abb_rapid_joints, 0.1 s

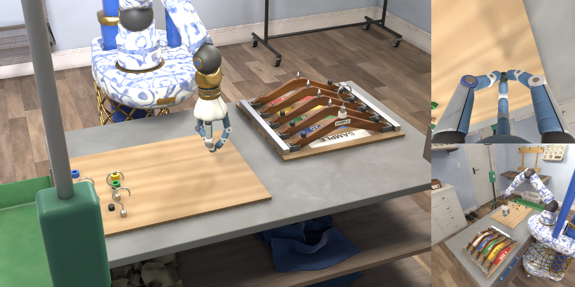R joints 5 39 21 106 -20 36 -4, 518 90 76, 4 3 -100, 86 51 4, 11, tips 0 -12 146, 13 7 146, -11 7 146. Torso joints 480. Base. Camera 1873 -360 921, -82 28 -51, 33 94 -2
MoveAbsJ [5.4,39.5,20.6,105.7,-20.5,36.1,-3.8], vmax, fine, tool0;
g_MoveTo 11.0;
Set_thumb [0.0,-12.4,145.8];
Set_index [13.0,7.0,146.0];
Set_middle [-11.3,6.9,146.1];
Set_torso [480.2];
Set_base [0.0,0.0,0.0];

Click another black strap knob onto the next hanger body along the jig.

MoveAbsJ [1.9,37.1,23.0,110.3,-21.9,34.8,-5.1], vmax, fine, tool0;
g_MoveTo 0.0;
Set_thumb [0.0,-5.0,142.6];
Set_index [2.8,1.2,140.9];
Set_middle [-1.5,1.6,141.1];
Set_base [-0.1,0.1,0.0];
